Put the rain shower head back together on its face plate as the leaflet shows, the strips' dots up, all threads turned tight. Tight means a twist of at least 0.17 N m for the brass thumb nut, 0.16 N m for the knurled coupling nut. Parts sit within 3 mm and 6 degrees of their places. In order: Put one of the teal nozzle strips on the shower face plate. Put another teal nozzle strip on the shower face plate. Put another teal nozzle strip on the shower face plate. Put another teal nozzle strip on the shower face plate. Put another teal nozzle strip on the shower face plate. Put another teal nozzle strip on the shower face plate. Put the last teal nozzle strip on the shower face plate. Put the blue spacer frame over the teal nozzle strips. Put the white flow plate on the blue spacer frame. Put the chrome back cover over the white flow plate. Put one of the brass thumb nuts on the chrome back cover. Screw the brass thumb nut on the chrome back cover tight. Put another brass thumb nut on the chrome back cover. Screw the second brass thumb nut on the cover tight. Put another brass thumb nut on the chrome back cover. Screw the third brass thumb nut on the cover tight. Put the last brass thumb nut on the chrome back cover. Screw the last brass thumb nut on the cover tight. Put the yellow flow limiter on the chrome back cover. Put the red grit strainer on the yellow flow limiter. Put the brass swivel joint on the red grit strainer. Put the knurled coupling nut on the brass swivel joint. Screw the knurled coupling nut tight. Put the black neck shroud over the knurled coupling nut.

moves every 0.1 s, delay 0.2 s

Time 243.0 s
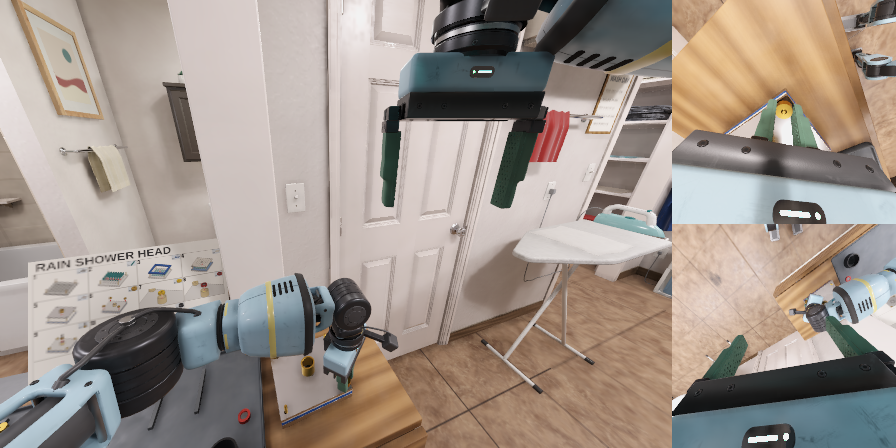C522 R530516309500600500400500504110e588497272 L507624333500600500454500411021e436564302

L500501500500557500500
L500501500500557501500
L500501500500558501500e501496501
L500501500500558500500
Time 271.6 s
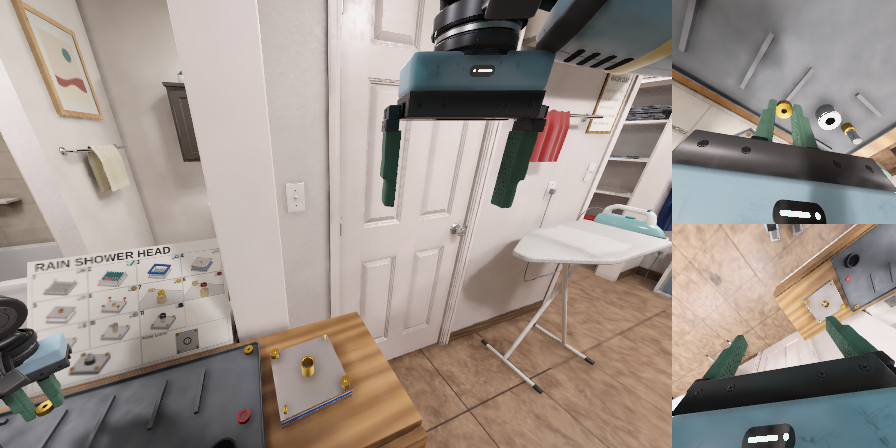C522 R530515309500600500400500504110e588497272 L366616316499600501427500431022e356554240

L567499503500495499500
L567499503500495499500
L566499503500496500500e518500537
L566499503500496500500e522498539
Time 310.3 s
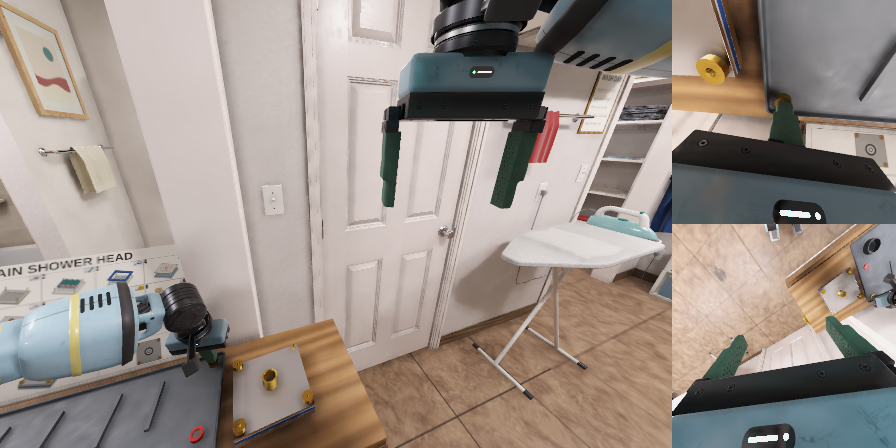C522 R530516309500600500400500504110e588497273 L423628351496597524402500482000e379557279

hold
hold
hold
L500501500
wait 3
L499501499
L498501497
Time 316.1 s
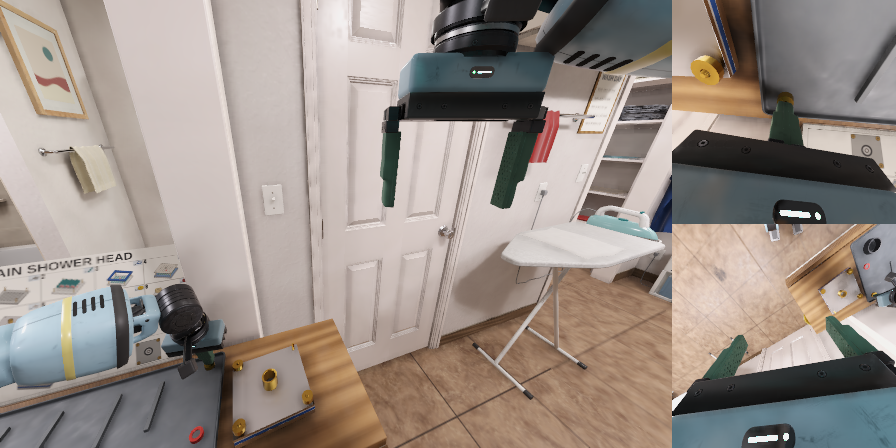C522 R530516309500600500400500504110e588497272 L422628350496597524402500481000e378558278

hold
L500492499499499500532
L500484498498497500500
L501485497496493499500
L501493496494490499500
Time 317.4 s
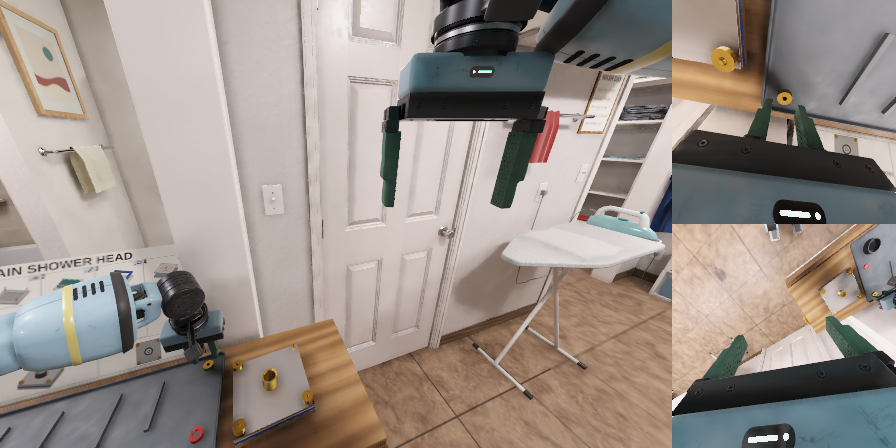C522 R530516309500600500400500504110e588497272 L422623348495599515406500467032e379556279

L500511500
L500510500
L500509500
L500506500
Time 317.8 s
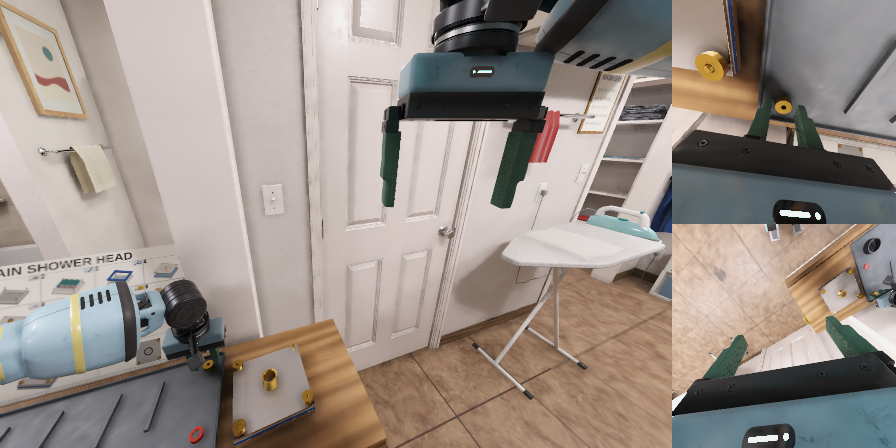C522 R530516309500600500400500504110e588497272 L422629348495599515406500467032e379558279

hold
hold
L500500500500500500468
hold
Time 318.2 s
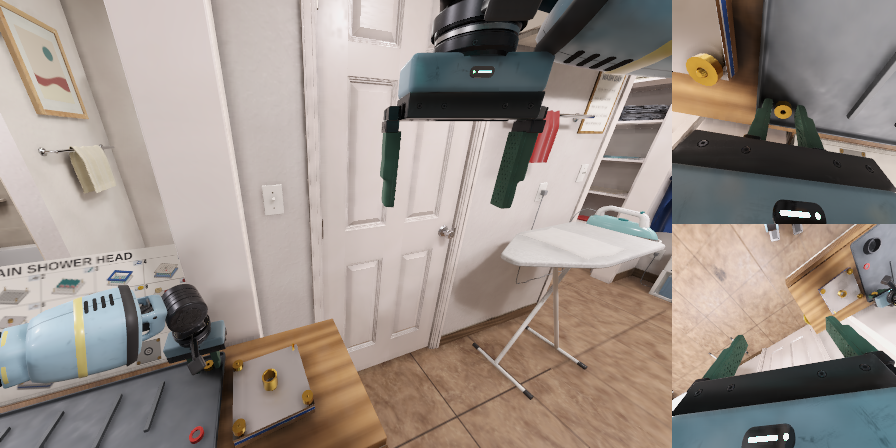C522 R530516309500600500400500504110e588497272 L422631348495599515406500467032e379559279

hold
hold
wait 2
L501490500e500492501
L502479500
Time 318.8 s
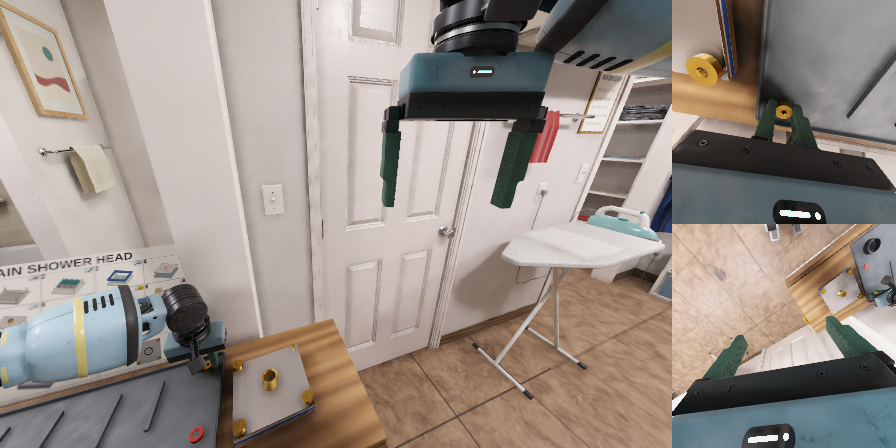C522 R530516309500600500400500504110e588497272 L422631348495599515406500467021e379559279

L507468501
L516465503
L532474506500499500500
L545487508500498500500
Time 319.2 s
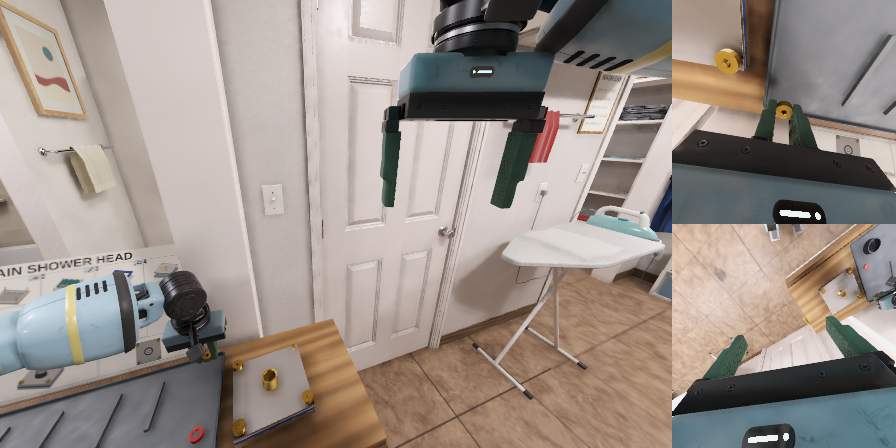C522 R530516309500600500400500504110e588497272 L423623348495599515405500467021e379555279

L551495508500498500500e533496526
L552496508500498500500e536496525
L552496508500498500500e539498523
L551496508e540499521
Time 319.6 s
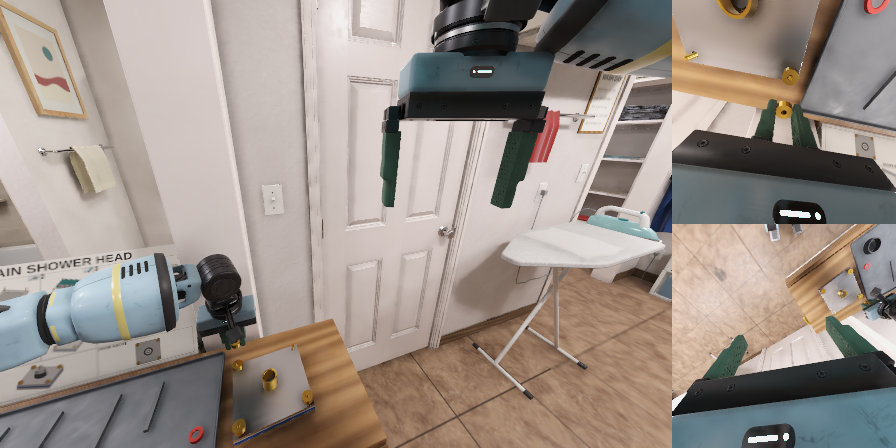C522 R530516309500600500400500504110e588496272 L444615351494599515406500465021e389552288

L548497508500499500500e539500518
L543499507500498500500e536501514
L532499506
L521501503
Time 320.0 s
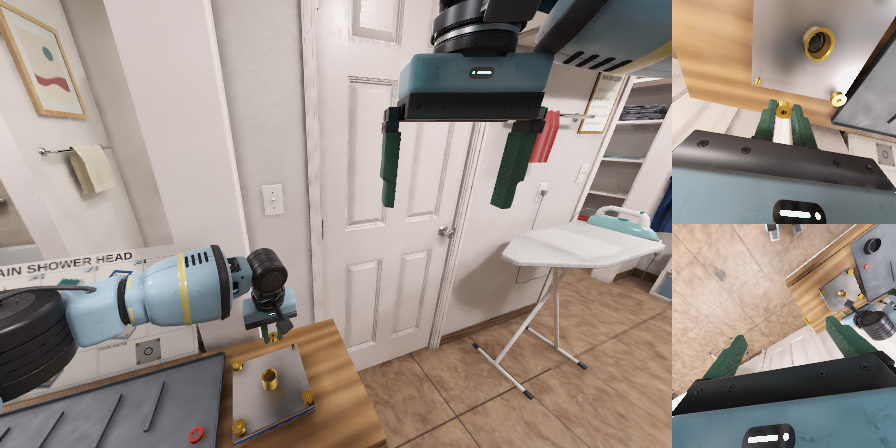C522 R530516309500600500400500504110e588497272 L465614354494599514407499463021e407552297

L511504502
L505504501501500500500
L502503500
hold
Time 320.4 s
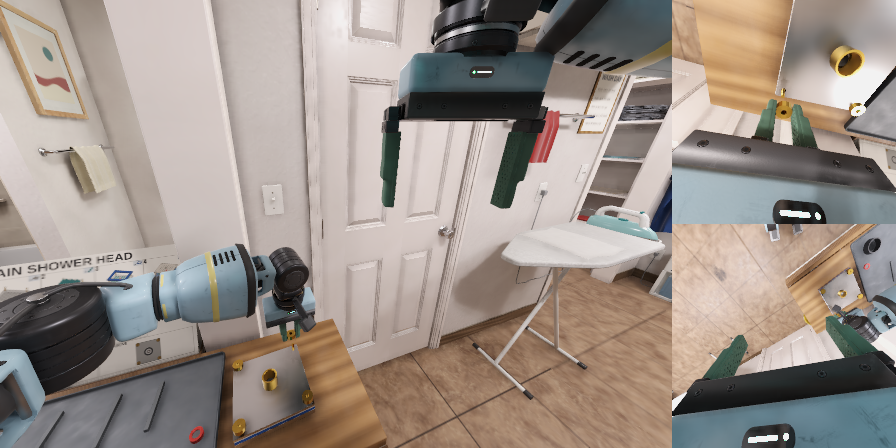C522 R530516309500600500400500504110e588497272 L473615356494599514408499462021e416553300

L500500500
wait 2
L500502500
L500505500
L500506501500499499500
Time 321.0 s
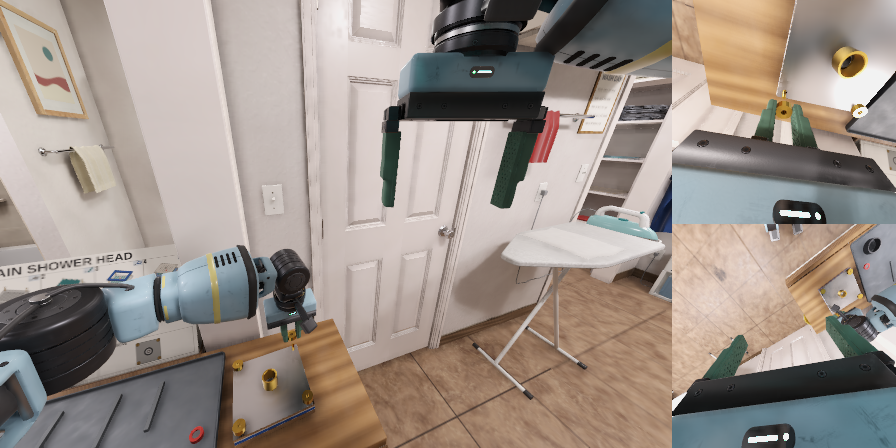C522 R530516309500600500400500504110e588497272 L474615356494599515408500462021e416553300

L500506501
L500505500
L501505500
L501505500
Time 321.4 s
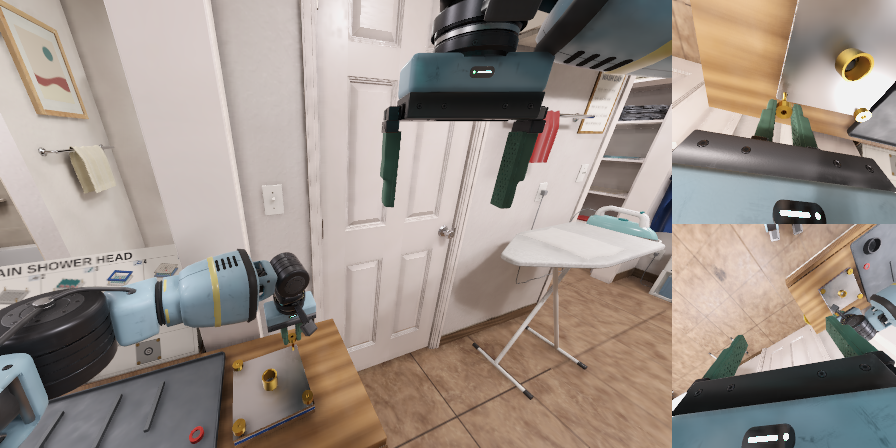C522 R530516309500600500400500504110e588497272 L474618356494599515408500461021e416555300

L500506500
L500506500
L500506500
L500505500
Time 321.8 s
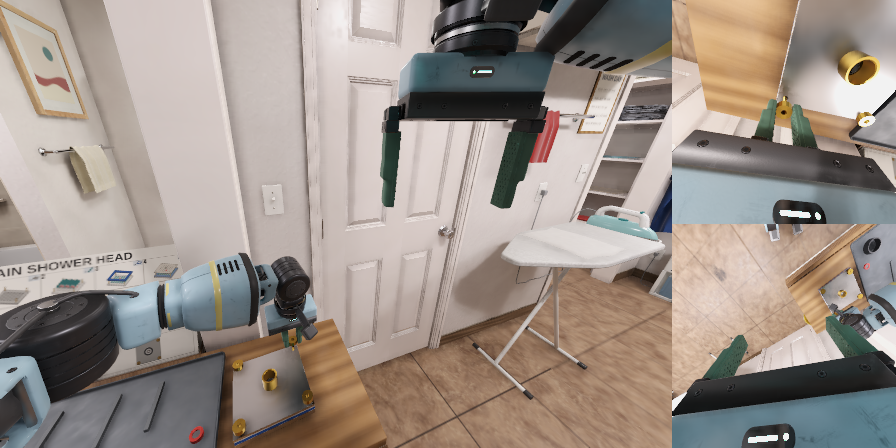C522 R530516309500600500400500504110e588497272 L474620356494599515408500461021e417556300

L499505500
L499505500
L500506500
L500504500
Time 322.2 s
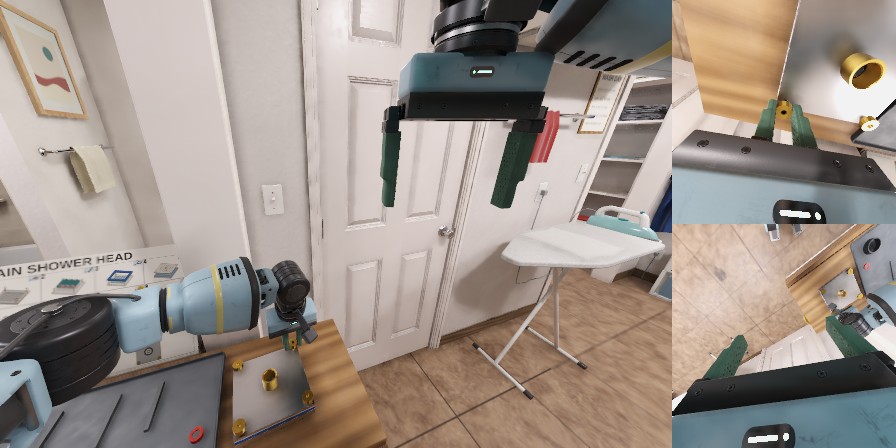C522 R530516309500600500400500504110e588497272 L474623356494599515408500461021e417557300

L500502500
hold
hold
L500501500499500500510
hold
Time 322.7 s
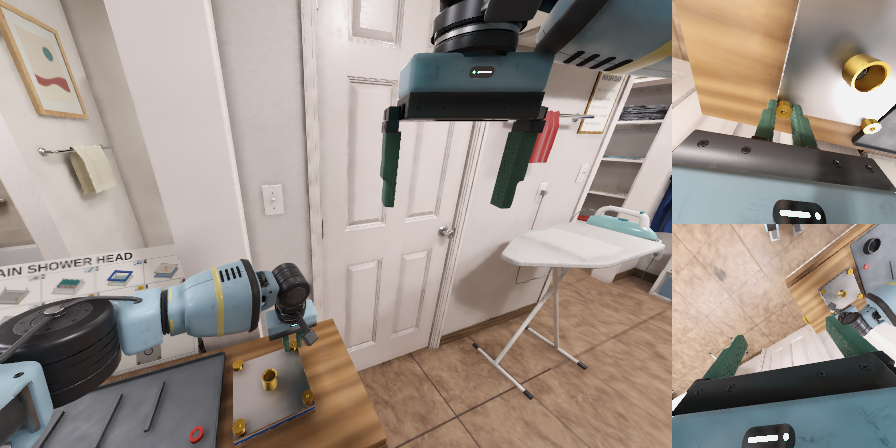C522 R530516309500600500400500504110e588497273 L474624356494599515408500461021e417558300

L500501500
hold
L500500500497500499500
L500499500490500496500
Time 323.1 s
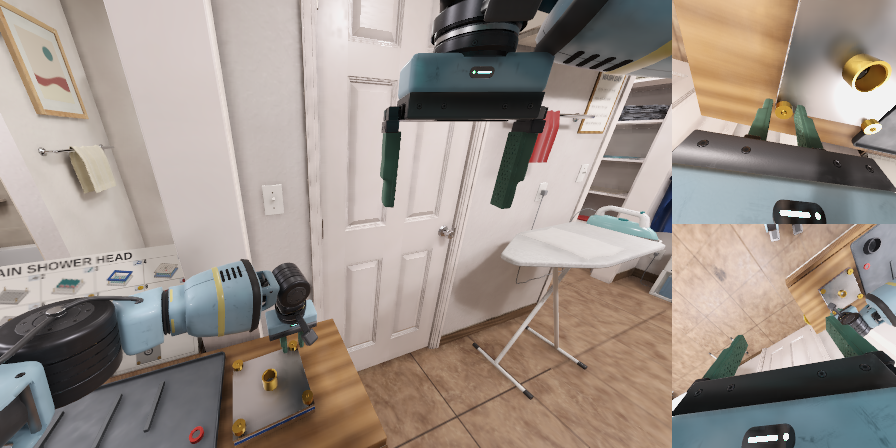C522 R530516309500600500400500504110e588497272 L474624356494599514408500461031e417558300

L500499500489492495500
L500500500493478496500e506500501
L500500500497466498500
L500499500499459499500
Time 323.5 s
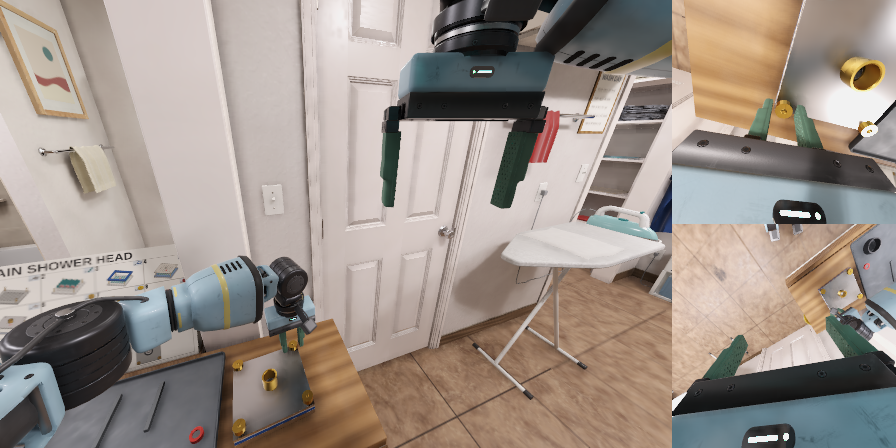C522 R530516309500600500400500504110e588497272 L474624356498600503410500457031e419560301

L500500499500458500500
L500500500500461500500e500498500
L500500500500469500500
L500499501501478500500
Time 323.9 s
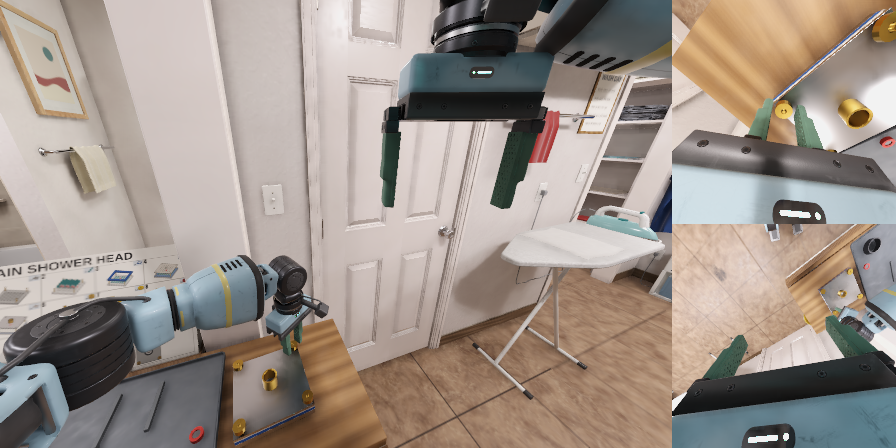C522 R530516309500600500400500504110e588497273 L474624356500600500447500415031e420560301

L500500500500486500500
L500500500500491500500
hold
L500500500500499500500
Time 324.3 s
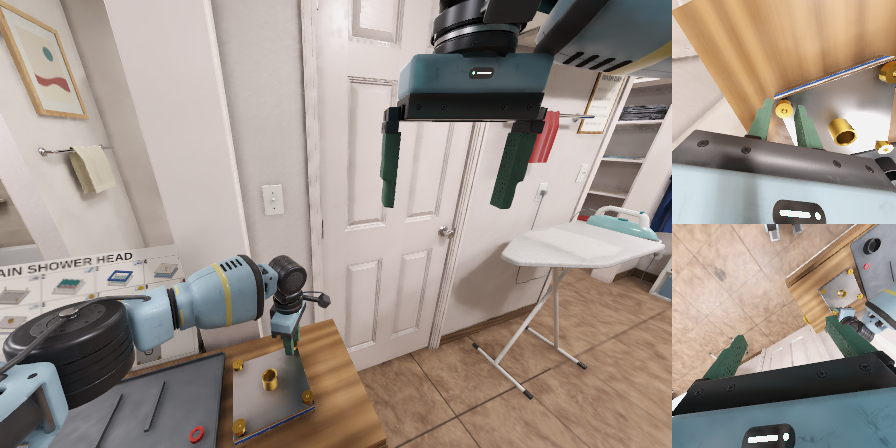C522 R530516309500600500400500504110e588497273 L474624356500600499483499402031e420560301

hold
hold
L500500500500500500469
hold
hold
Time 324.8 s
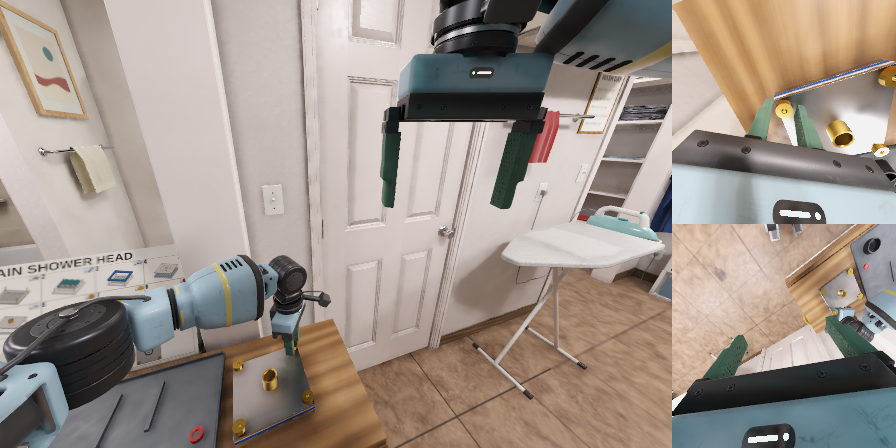C522 R530516309500600500400500504110e588497273 L474624356500600499485499401031e420560301

hold
L500500500500504500500
L500500500500524500500
L500500500500546500500
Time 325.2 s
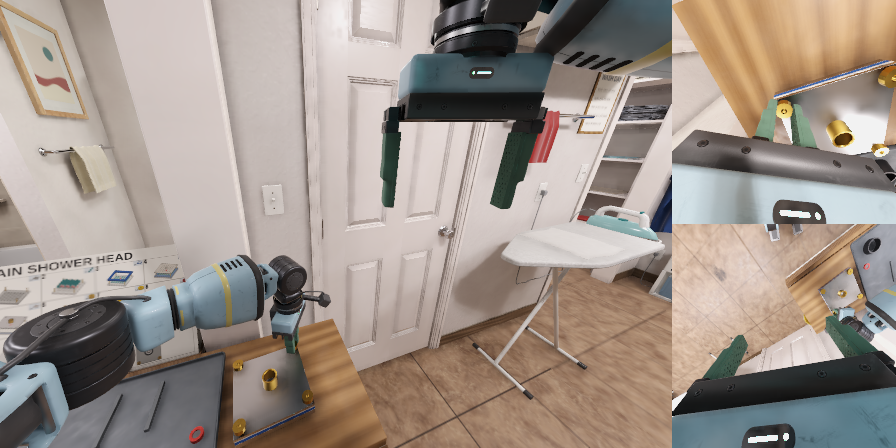C522 R530516309500600500400500504110e588497273 L474624356500600499485499401020e420560301

L500500500500557500500e500497501
L501500500500559500500
L501500500500558500500
L501500500499558500500e501499500
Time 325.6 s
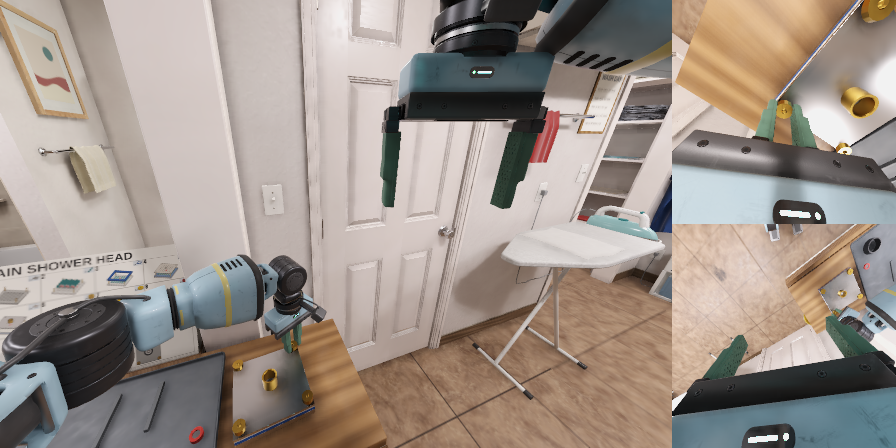C522 R530516309500600500400500504110e588497272 L474624356500600500425500433020e420559301

L501500500499559500500
L501500500500559500500
L501500500500559500500e501499500
L501500500499559500500
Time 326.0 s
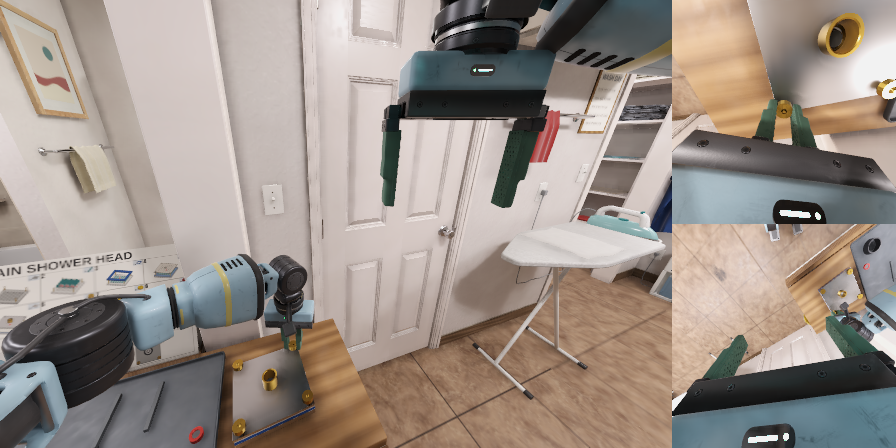C522 R530515309500600500400500504110e588497272 L474623356500600500401500515020e420559301

L501500500499559500500
L501500499500558500500e500498500
L501500499500558500500
L501500499499555500510
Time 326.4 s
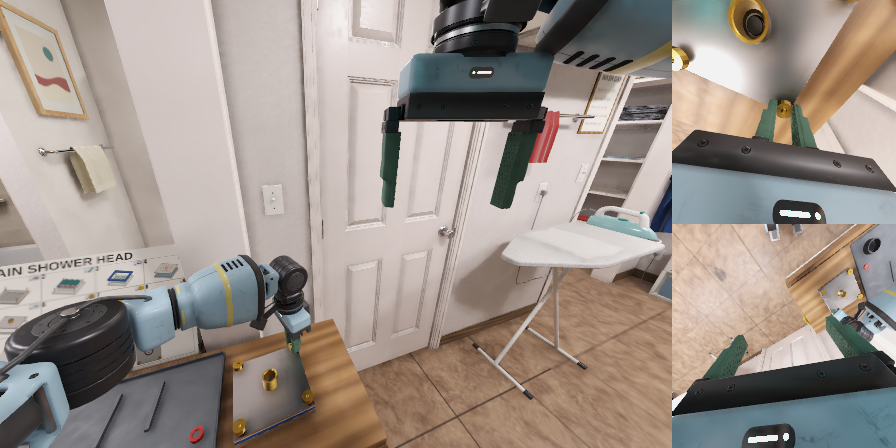C522 R530516309500600500400500504110e588497273 L474624356500600500449500586020e421560301

L500500499500535500500
L500500500
L499500501500502500500
L500500501500496500500
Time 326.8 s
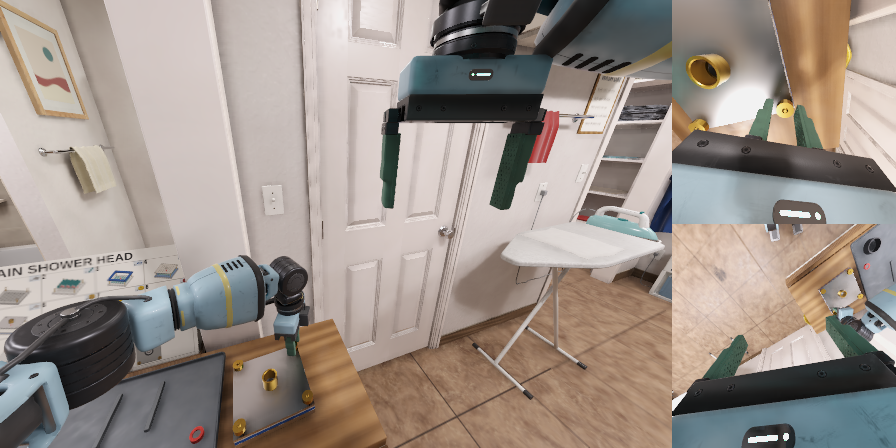C522 R530516309500600500400500504110e588497273 L474624356500600500510500600030e420560301

L500500500500478500500e500498501
L499500500500458500500
L499500500500449500500
L500500500500447500500e500499500
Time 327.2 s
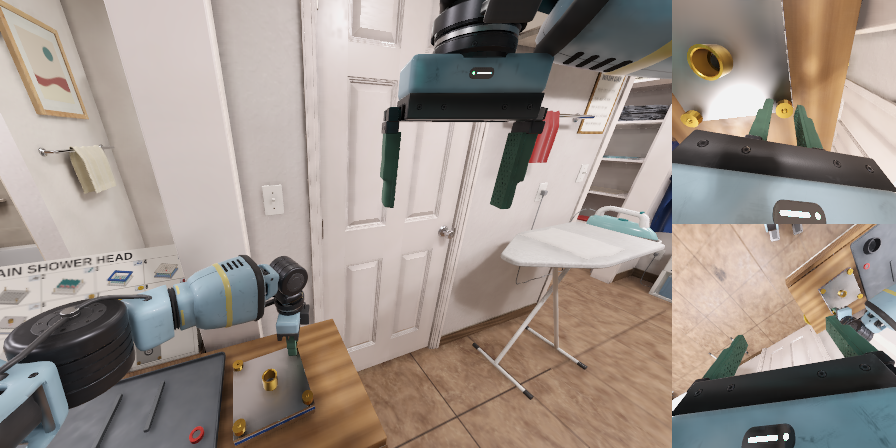C522 R530516309500600500400500504110e588497272 L474624356500600500488500599030e421559301

L500500500500447500500
L500500500500448500500
L500500500500448500500e500500500
L500500500500447500500
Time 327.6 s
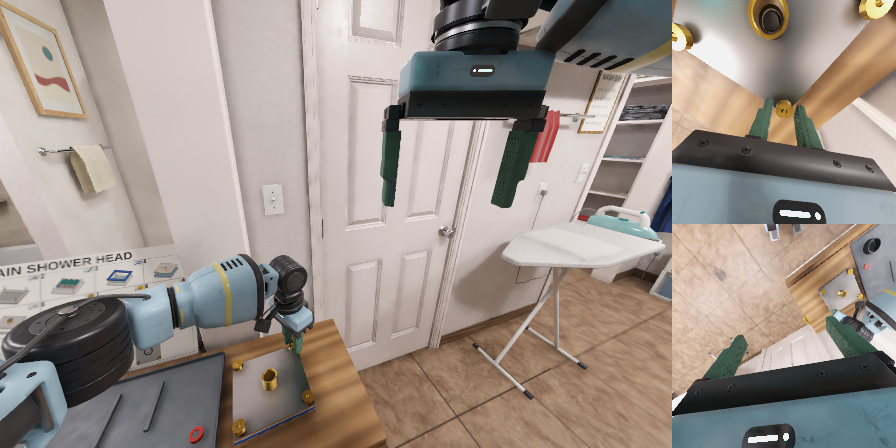C522 R530515309500600500400500504110e588497272 L474623356500600500421500561030e420559301

L500500500501447500500
L500501500500447500500e500499500
L500500500500448500500
L500499500500448500500
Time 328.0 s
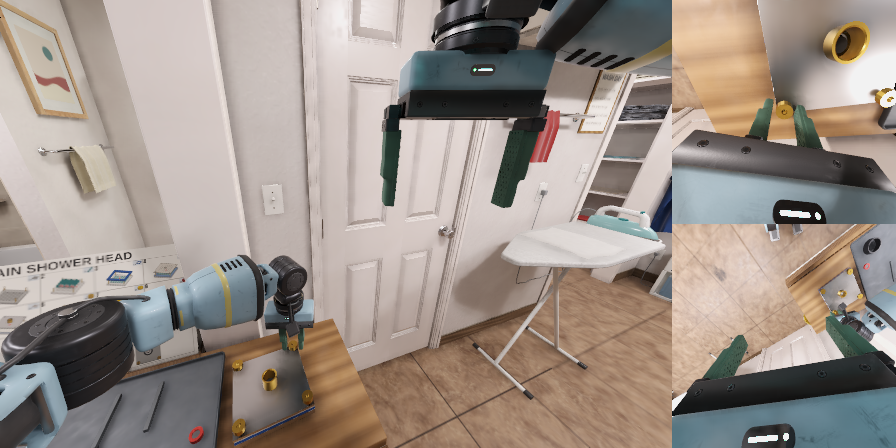C522 R530515309500600500400500504110e588496272 L474624355500600500401500486030e420560301

L500500499500447500500
L500500500501447500500e500499500
L500500500501448500500
L500500501500448500500
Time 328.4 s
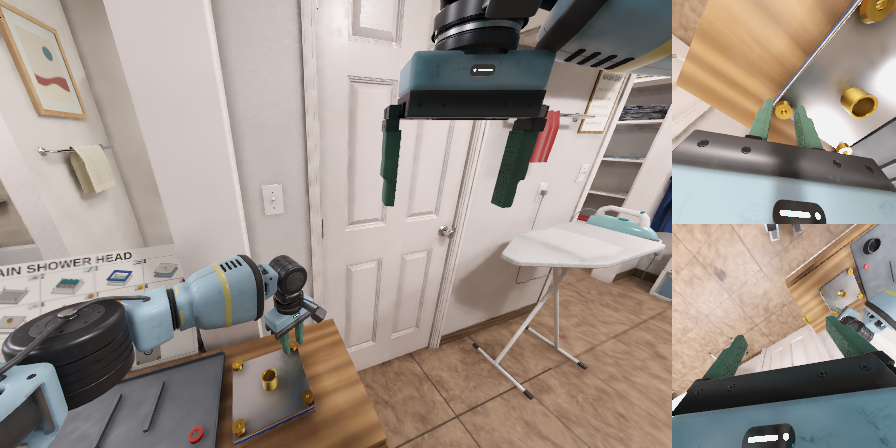C522 R530515309500600500400500504110e588497272 L474624355500600499440500420030e420560301

L499501500500447500500e501500501
L500500500500451500500
L500499500500469500500
hold
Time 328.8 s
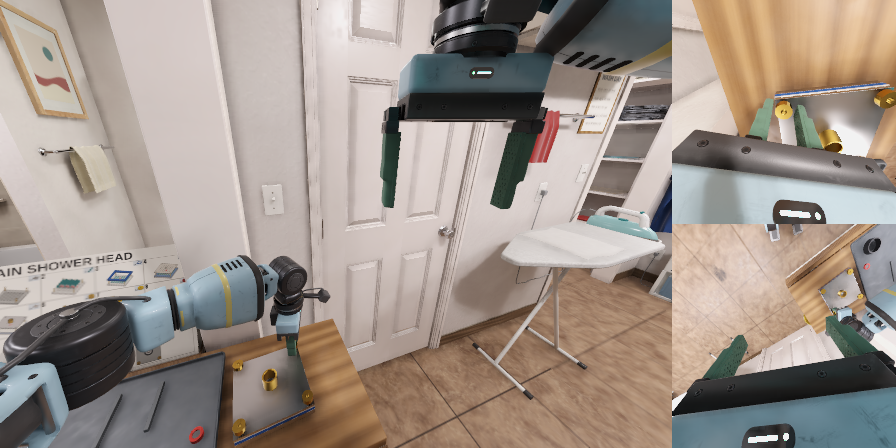C522 R530516309500600500400500504110e588497272 L474624356500600500505500400030e420560301

L500500500
hold
L500500500500500500470
L500500500
hold
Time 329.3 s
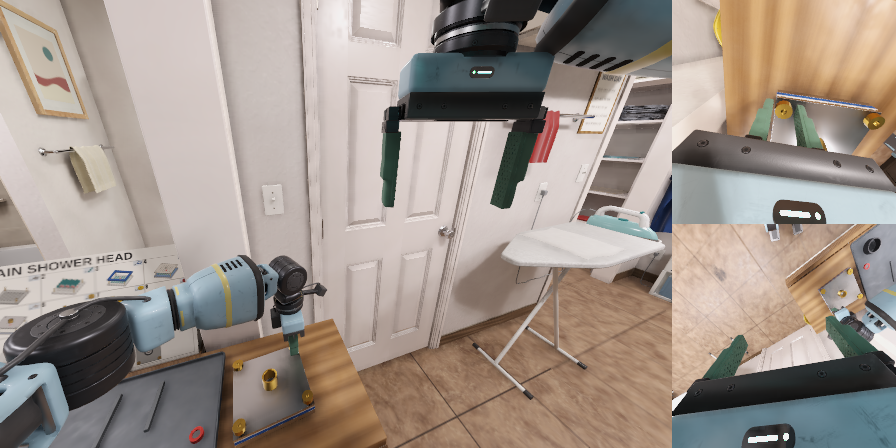C522 R530516309500600500400500504110e588497272 L474624356500600500532500405030e420560301

hold
L500500500500504500500
L500500500500522500500
L500500500500542500500e500498500
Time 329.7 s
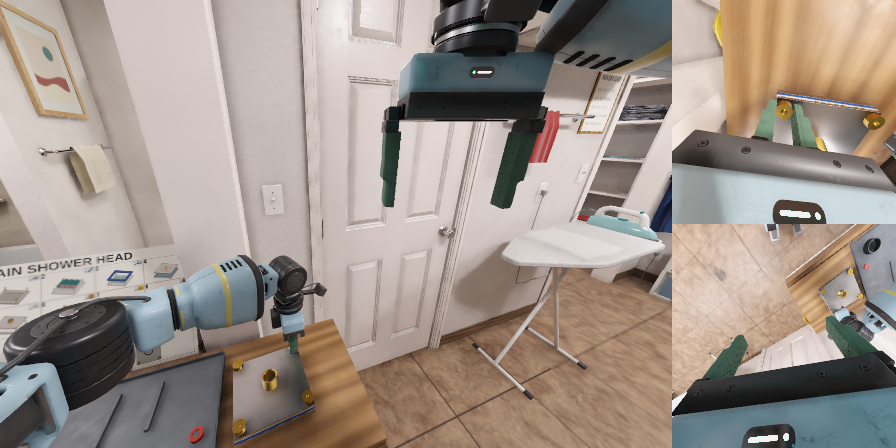C522 R530516309500600500400500504110e588497272 L474624356500600500532500405021e420560301

L500500500500552500500
L500500500500553500500
L500500500500553500500e500499500
L500500500500554500500
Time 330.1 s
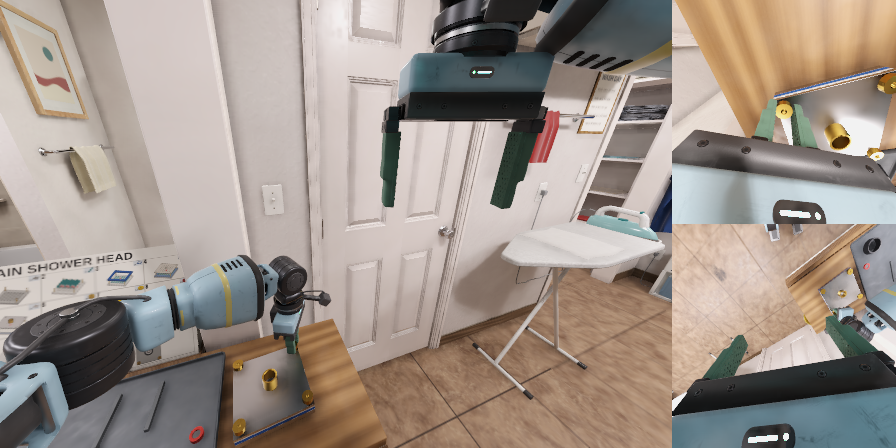C522 R530516309500600500400500504110e588497272 L474624356500600500480500402021e420560301

L500500500500554500500
L500500500499553500500e501498501
L500500500499553500500
L500500500500553500500
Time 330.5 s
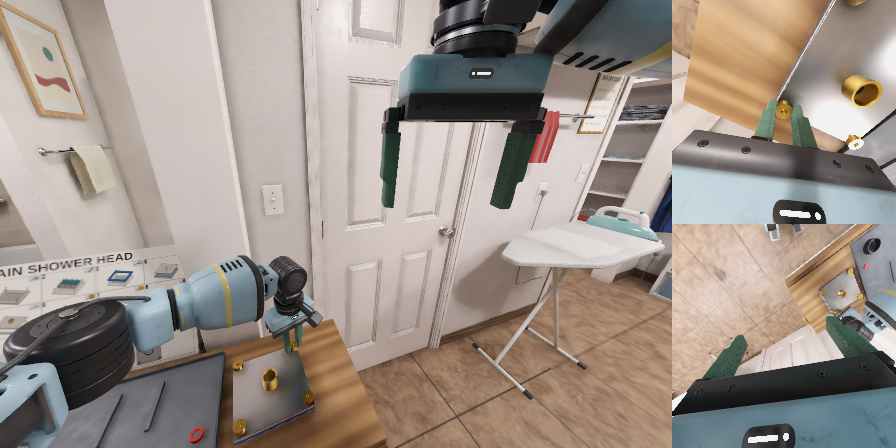C522 R530516309500600500400500504110e588497273 L474624356500600500421500438021e420560301

L500500500500553500500
L500500500500553500500e501498500
L500500501500554500500
L500500501500554500500
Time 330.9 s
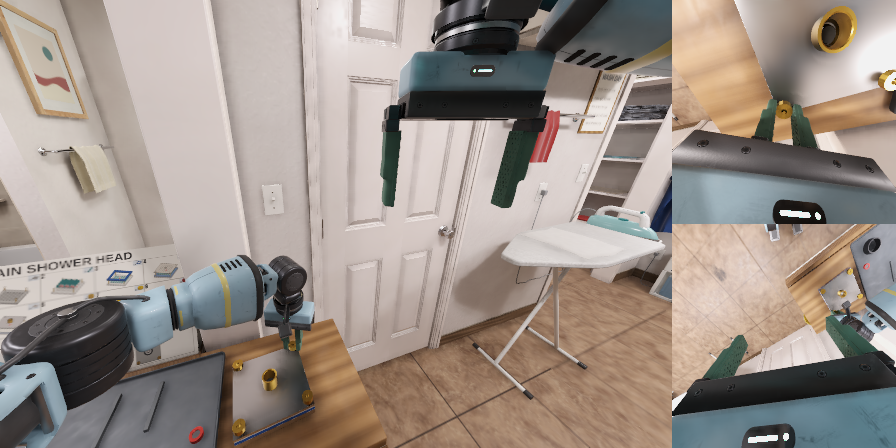C522 R530516309500600500400500504110e588497272 L474624356500600500401500513021e420560301

L500500500500553500500e501499501
L500500500500553500500
L500500500500553500500
L500500500500550500510
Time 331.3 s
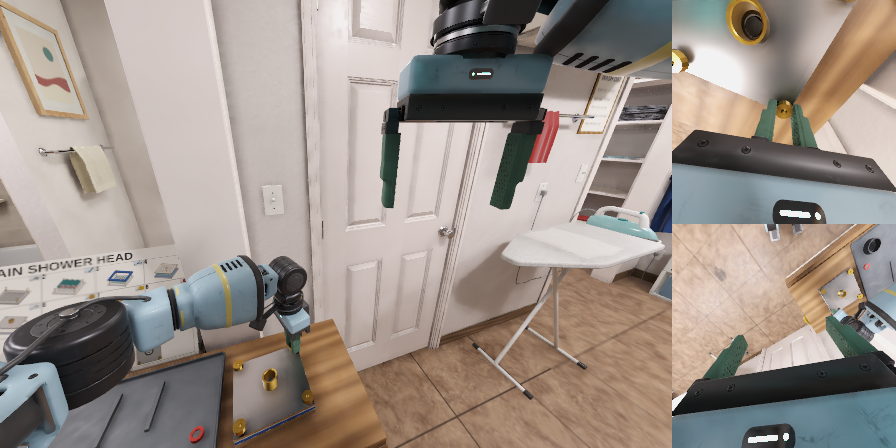C522 R530516309500600500400500504110e588497273 L474624356500600500449500586021e420560301

L500500500500531500509e501498501
L500500500500511500500
hold
L500500500500496500500
